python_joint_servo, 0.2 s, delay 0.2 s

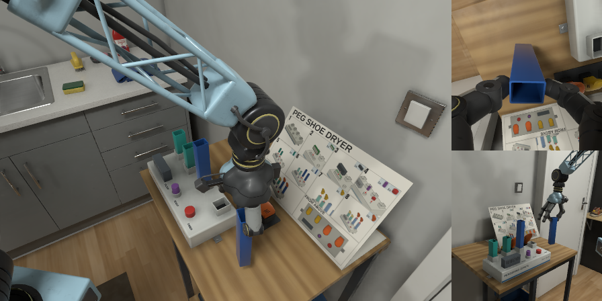R joints 56 11 0 123 3 46 -81, 352 -413 236, 3 2 -100, 92 38 4, 32, tips 0 -29 175, 30 98 176, 0 26 177, -30 97 175. Torso joints 479. Base. Camera -33 -448 753, 75 15 -64, 17 -99 -3
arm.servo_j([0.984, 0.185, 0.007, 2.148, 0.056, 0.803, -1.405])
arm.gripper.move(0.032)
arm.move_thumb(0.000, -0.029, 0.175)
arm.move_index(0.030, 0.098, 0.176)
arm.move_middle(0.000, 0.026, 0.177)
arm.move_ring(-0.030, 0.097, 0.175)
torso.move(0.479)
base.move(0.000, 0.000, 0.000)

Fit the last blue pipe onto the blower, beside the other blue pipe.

arm.servo_j([0.925, 0.113, -0.028, 2.064, 0.043, 0.968, -1.059])
arm.gripper.move(0.017)
arm.move_thumb(0.000, 0.011, 0.155)
arm.move_index(0.030, 0.096, 0.176)
arm.move_middle(0.000, -0.032, 0.140)
arm.move_ring(-0.030, 0.095, 0.176)
